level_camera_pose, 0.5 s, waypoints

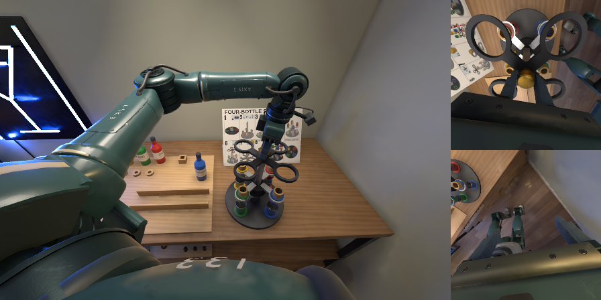R 381 137 19, 0 100 0, 87 0 -50, 110. L 123 312 365, -12 99 3, -30 -1 -95, 32. Base. Head 30 40. Camera 596, 0 64 77, 100 0 0
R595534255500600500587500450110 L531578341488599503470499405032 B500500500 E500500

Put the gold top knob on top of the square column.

L531579342498599512403501476022
